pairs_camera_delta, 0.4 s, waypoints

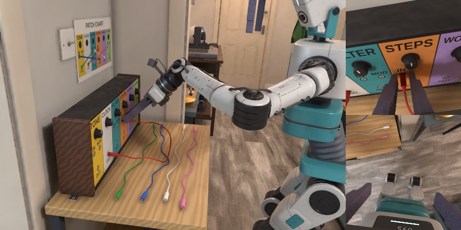R 315 -336 1132, -4 94 35, 47 -29 83, 128. L -157 8 1019, -74 59 32, 13 -34 93, 23. Camera 499, 4 -94 -35

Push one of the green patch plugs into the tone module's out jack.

R: position x=+1 y=+0 z=+0 rotation rx=+0.0 ry=+0.0 rz=+0.1 | L: position x=+26 y=-1 z=-31 rotation rx=+0.4 ry=-9.0 rz=-3.3
